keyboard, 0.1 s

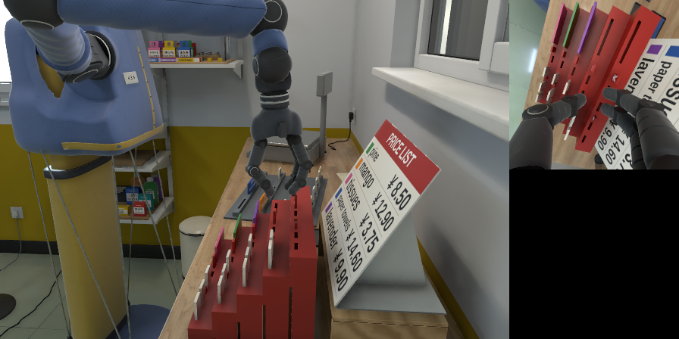R 55 319 885, 7 100 1, 97 -8 24, 26, tips 0 -25 177, 15 24 178, -15 23 178. Base. Camera 586, 0 30 95, 100 1 0

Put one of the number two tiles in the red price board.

> d5 r1 w17 q4 x1
